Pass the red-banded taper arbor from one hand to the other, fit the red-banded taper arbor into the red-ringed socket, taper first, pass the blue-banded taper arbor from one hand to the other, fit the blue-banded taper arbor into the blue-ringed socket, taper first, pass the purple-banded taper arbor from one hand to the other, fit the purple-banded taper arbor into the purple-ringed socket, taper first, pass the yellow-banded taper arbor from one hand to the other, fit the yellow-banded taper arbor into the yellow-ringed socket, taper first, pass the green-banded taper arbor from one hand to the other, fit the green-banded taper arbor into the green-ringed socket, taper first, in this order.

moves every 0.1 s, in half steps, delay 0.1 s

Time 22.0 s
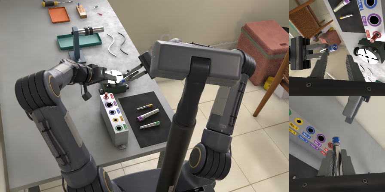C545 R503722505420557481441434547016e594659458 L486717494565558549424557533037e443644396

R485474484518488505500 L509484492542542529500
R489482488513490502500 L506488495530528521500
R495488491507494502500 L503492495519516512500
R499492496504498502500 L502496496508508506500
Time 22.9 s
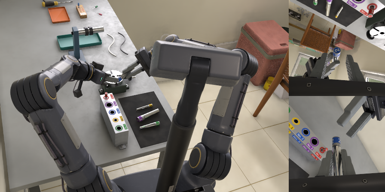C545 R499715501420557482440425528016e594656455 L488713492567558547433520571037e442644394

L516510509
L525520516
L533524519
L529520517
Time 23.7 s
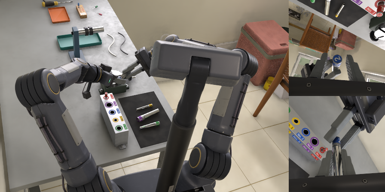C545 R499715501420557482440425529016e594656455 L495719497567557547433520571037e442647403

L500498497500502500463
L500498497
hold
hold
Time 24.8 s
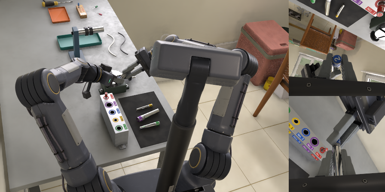C545 R499715501420557482440425529017e594656455 L495719497568557547433520572017e442647403

hold
hold
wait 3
R508494500
R521484503 L500498497500498497500
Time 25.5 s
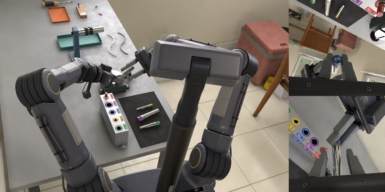C545 R499715501420557481440425529038e594656455 L495719497567557546433520572017e442647403

R541470506 L500498497495494494500
R558466510496502498500 L497498494486488491500
R576496510479506492500 L498496491474476483500
R581538503461512487500 L499498487462464475500
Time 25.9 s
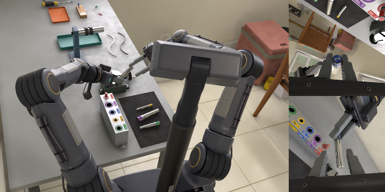C545 R509710503421558481439427531038e597654452 L495719497567557547430529565017e442647403

R572574497449516482500 L497498484450452465500
R557594492443518478500 L495498483441444459500
R550606490442518474500 L491498481437440457500
R549604491443518473500 L494498481439440456500
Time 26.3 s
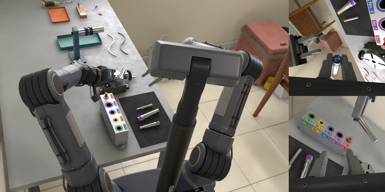C545 R523727503426559468437454562038e598659456 L494719494565558549427565519017e445644399

R547604490448518472500 L494496481439438453500
R544604490452518473500 L494496481439436453500
R532594493466512480500 L494498481439438453500
R519580494481506488500 L494498481440438451500
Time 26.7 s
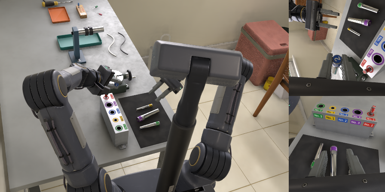C545 R533749501432558455441494580038e596669466 L493719490562560551458580457017e449641396

R507558496 L494498481440436451500
R500534497 L493496480442434450500
R499516499501500499500 L493498480442434450500
L492498483443436452500
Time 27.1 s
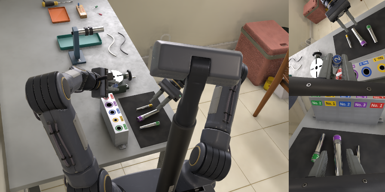C545 R534760501434558453442500581038e595677471 L492719487559561553515557419017e452639391

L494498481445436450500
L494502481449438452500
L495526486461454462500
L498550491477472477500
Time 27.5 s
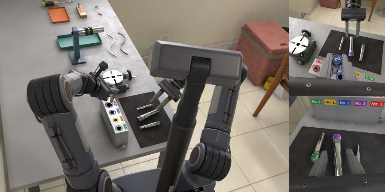C545 R534761501434558453442500581038e595677471 L490720483556562555564510424017e454637388

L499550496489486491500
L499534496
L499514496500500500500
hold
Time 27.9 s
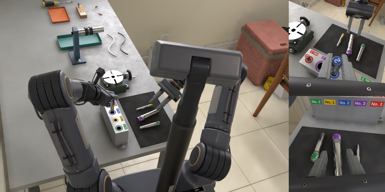C545 R534761501434558453442500581038e595677471 L490729483555562556571500430017e453639393

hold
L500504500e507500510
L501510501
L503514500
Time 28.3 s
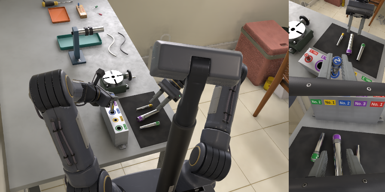C545 R534760501434558453442500581038e595677471 L490730483555562556571500429017e453639394

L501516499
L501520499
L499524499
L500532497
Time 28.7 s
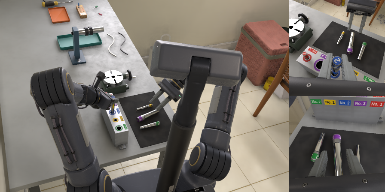C545 R534761501434558453442500581038e595677471 L491735484555562556571500429017e453640397

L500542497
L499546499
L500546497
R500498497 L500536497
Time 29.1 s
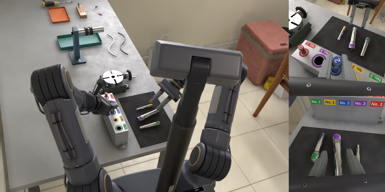C545 R534761501434558453442500581038e595677471 L490744484555562556571500429017e451644404

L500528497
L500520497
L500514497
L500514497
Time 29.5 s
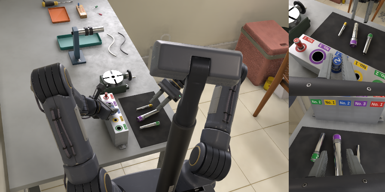C545 R534760501434558453442500581038e595677471 L490749484555562556571500429017e449647409

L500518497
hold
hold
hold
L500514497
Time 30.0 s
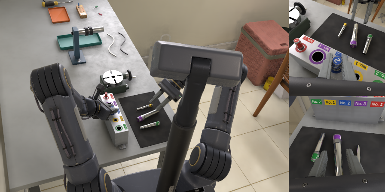C545 R534760501434558453442500581038e595677471 L490749484556561556571501429017e449647409

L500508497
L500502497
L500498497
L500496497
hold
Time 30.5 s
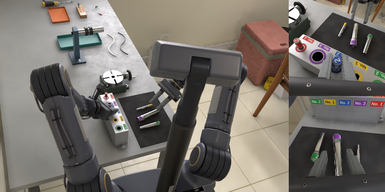C545 R534761501434558453442500581038e595677471 L490749484556561556571500429017e449647409

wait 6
L500494497
hold
hold
hold
hold
hold
R496504496 L500496497500500500510
R489512491 L500498497
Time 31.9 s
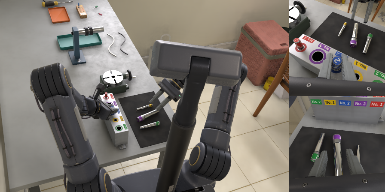C545 R534760501434558453442500581038e595677471 L490749484555562556571500429017e449647409

R481524485500502500500
R474534480
R474538480
R480536483
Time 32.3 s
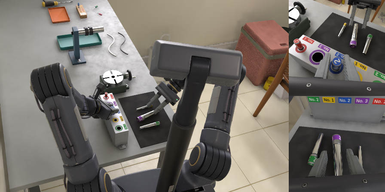C545 R531765498433558453443500582038e594679472 L491748484556562556571500429027e449647409

R488526489 L499502496
R495518494
hold
R500502497
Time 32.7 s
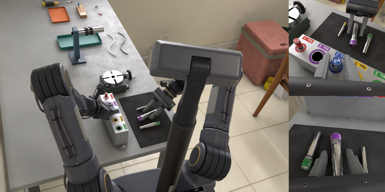C545 R527771496433558453443500582038e593682474 L490749483555562556571500429027e449647409

hold
R500498497500500500462
hold
hold
hold
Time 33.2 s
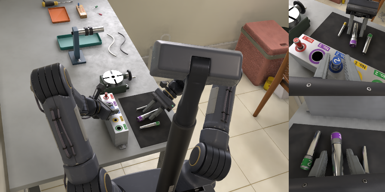C545 R528772496433558453443500582034e593682474 L490749483555562556571500429027e449647409

hold
hold
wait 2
R501492499 L497488494
R501484499 L492474491500500500515
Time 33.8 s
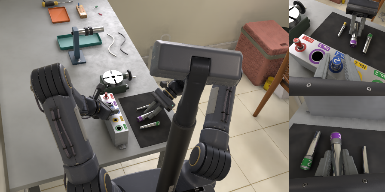C545 R528772496433558453443500582022e593682474 L490749483555562556571500429027e449647409

R499468499 L487448485501502501500
R497452497 L484428482504506504500
R499432499501500501500 L485422486519526515500
R497422500503500503500e510462475 L490430495535550527500
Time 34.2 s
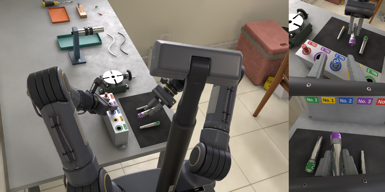C545 R528765496434558453443500582022e593678472 L488737481556562555568504427042e450642399

R487412501507494507500 L496446504546566537500
R479408500513490512500 L501458510553570538500
R466410501522486518500 L502464511559572536500
R457416500528482526500 L502464511562572533500
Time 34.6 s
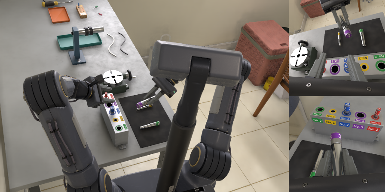C545 R524747497432558455439490579022e594669466 L487726482565560548522545414042e450640394

R450420502534478529500 L502464511563570532500
R446422503537478529500 L504464513568570531500
R446422503539478529500 L504464513571568528500
R446424503539478529500 L502464511574566525500
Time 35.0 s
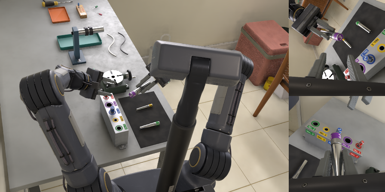C545 R514730497428555458433460562022e594664463 L488719485574555539469579448042e447642396

R450430502535480527500 L504464510574564522500e489512521
R455432500533482524500 L504464510575562521500
R464444502527486518500 L504468510567552518500
R473456500522490515500 L502474509556542512500
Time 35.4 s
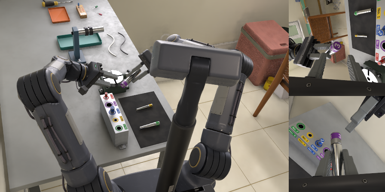C545 R504716498424552461435434539022e593662461 L488712488581549531445583513042e444645400

R482470500515492511500 L501480504541530506500
R489480499509496508500 L501488501525520504500
R495490497 L500494500513508502500
hold
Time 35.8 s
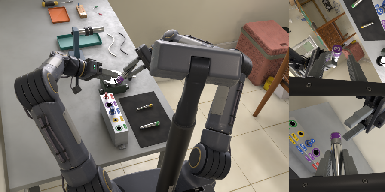C545 R500711498422550462439427529022e592661461 L488708489585545527447572544042e441647402

hold
hold
L511502501
L522508504500502500500
L535514509
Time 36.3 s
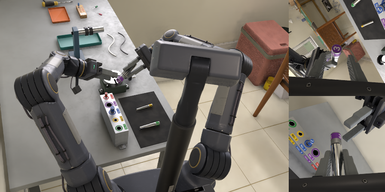C545 R500711498422550462439427529022e592661460 L489708489585545528447572545042e441647402

L539518511
L536518508
L527512506
L513506502
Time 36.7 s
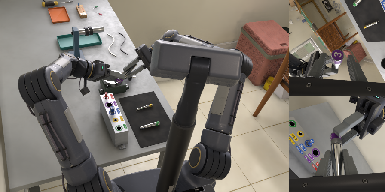C545 R500711498422550462439427529022e592661460 L496712492585545527447572545042e442649406

hold
L500498497
L500498497500500500460
L500498497500500500460
L500498497500500500460
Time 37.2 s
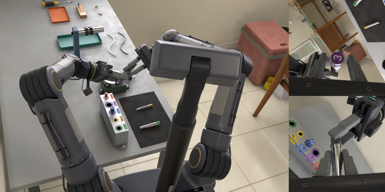C545 R500711498422550462439427529022e592661460 L498713492585545527447572545042e443649407

L500498497501500501466
hold
hold
hold
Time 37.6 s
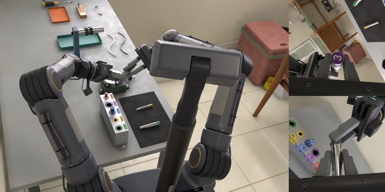C545 R500711498422550462439426529022e592661460 L498713492585546527447572545023e443649407

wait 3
R499498499500500500514
hold
hold
R500498497
hold
L501496499501500499500
L500496500
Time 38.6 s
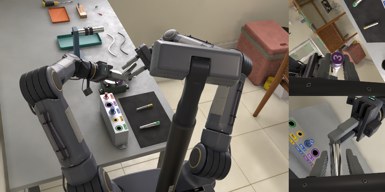C545 R500711498422550462439426529036e592661460 L498713492585546527447571545023e443649407

hold
hold
hold
R510494502
R522486507
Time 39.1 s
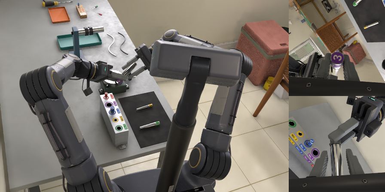C545 R500711498422550462439426529036e592661460 L498713492585546527447572545023e443649407

R543474518 L499496499495496497500
R559472527496502498500 L497498497486490496500
R569504532482512489500 L496498498471480494500
R568546531466524480500 L492498500457470491500
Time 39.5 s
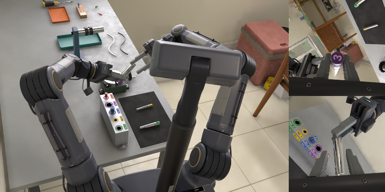C545 R510707503422550462438428532036e595661459 L497713492584546528446576537023e443649407

R558586526455532473500 L489498499444460486500
R543604518452536470490 L486500499436452482500
R537612515451538469500 L483500499432446481500
R537614515451538469500 L483498499429444481500
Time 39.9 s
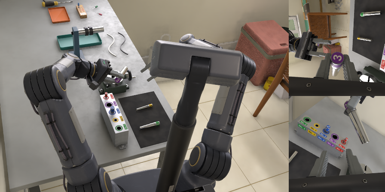C545 R521725509423553464439457566036e596665462 L495714493580551532451586485023e446646405

R536612516452538470500 L484500501430442476500
R532610514456536472500 L484500501433440477500
R524598508470526481500e500548530 L483500499435438475500
R514582504484514491500e503548527 L483498499436438474500
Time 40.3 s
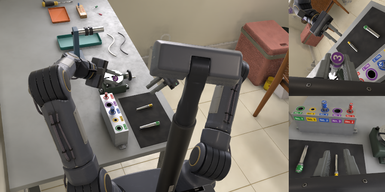C545 R528749512425557465454495589026e595673469 L491714493573557538484568428023e450643402

R506558500 L485498498439438471500
R500536497 L483498499441436470500
R500518497501500499500 L483500499441434470500
L484506501448438472500
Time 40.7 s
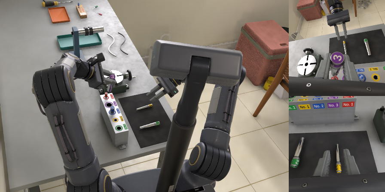C545 R529761512425557465458500591026e595681473 L488715493567561543534527410023e454641400

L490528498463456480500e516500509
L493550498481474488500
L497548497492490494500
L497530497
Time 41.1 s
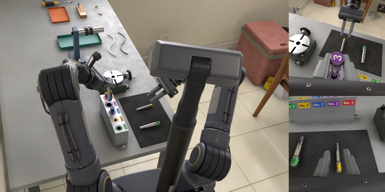C545 R529761513426557465458500591026e595681473 L486723494562563547560500420023e456641401

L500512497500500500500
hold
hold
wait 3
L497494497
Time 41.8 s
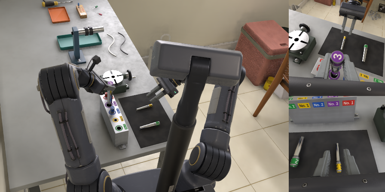C545 R529761513426557465458500591026e595681473 L486726494562563547560500420023e456642403

hold
hold
hold
L499502496
L497508494
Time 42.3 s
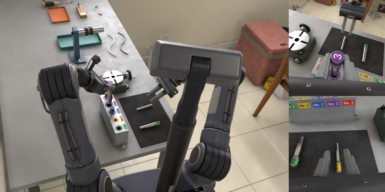C545 R529761513426557465458500591026e595681473 L486725494562563547560500420023e456642403

L496514496
L497514497
L500516497
L500520497
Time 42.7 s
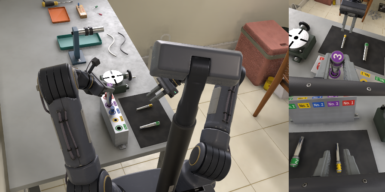C545 R529761513426557465458500591026e595681473 L485728493562563547560500420023e455642404

L497532497
L497540497
L500544497
L500544497
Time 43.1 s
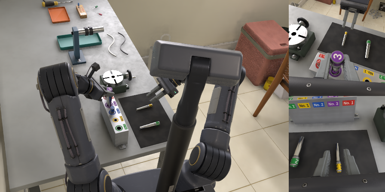C545 R529761513426557465458500591026e595681473 L485735493562563547560500420023e454645408

L500546497
L500542497
L499534496
L499522496
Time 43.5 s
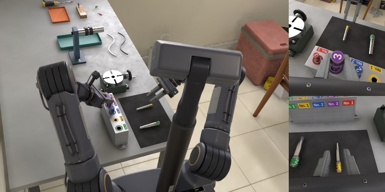C545 R529761513426557465458500591026e595681473 L486745493562563547560500420023e452649414

L500516497
L500512497
L500512497
L500516497
